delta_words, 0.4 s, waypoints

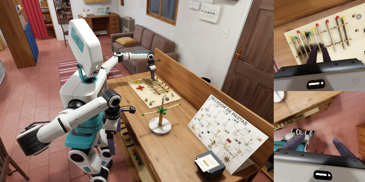R -98 659 540, 0 100 0, -11 0 -99, 128. L 175 857 1497, 17 98 4, 26 -1 -96, 20. Base. Camera 949, 0 56 83, 100 -1 0

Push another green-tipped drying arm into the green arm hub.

R right 0 tipaway 0 L right 5 down 26 away 36 tipaway 1 ccw 9 B500500500
